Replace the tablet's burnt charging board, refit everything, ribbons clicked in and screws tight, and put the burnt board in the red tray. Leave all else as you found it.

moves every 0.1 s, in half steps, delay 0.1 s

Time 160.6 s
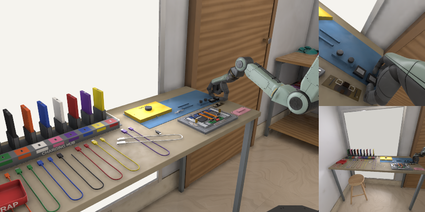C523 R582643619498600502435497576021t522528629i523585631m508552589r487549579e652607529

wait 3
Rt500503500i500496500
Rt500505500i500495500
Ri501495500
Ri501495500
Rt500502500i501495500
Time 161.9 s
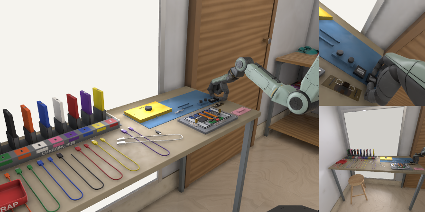C523 R582643619498600502435497576013t522532628i524576630m508552588r487549578e652607528

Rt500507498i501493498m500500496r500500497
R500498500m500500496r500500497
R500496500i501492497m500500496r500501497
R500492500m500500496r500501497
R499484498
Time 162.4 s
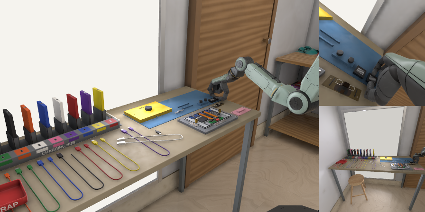C523 R582642619498600502435497576011t523534629i524577631m508552581r487549572e652607528

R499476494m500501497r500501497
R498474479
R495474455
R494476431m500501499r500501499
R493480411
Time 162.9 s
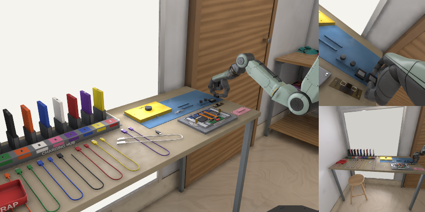C523 R581637616498600503435497576012t523534629i523577631m508553577r487550568e653608526

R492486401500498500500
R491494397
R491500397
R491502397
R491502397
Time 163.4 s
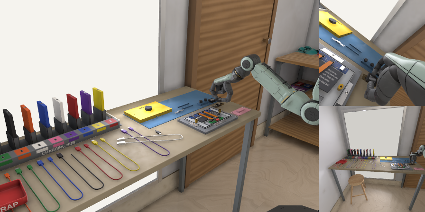C523 R579633590497600504435496576012t523534629i523577631m508554576r487551567e661611511

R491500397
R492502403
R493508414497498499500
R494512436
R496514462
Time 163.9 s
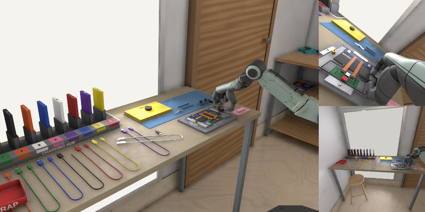C523 R577633563498600504435496576012t523534629i523577631m508554576r487551567e671612502

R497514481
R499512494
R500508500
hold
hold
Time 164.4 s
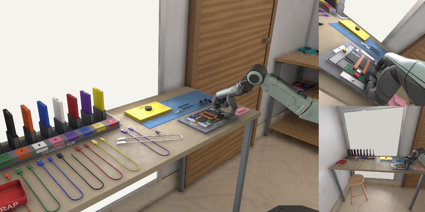C523 R576637555498600503434497575012t523534629i523577631m508554576r487551567e674612501

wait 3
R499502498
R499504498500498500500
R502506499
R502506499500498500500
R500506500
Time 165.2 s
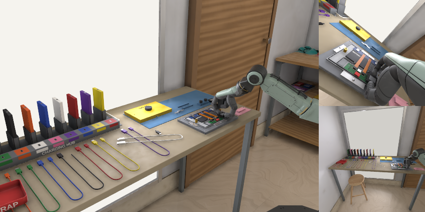C523 R576638555498600502434497575012t523534629i523577631m508554576r487551567e674612500

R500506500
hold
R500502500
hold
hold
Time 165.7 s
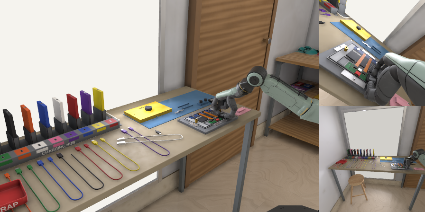C523 R576639555498600502433497574012t523534629i523577631m508554576r487551567e675612500

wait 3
Rt500503499i501496499
Rt499500500i500499500
Rt500499500i500501500
hold
Rt500498500i500501500
Ri500501500
Rt500498500i499502500
hold
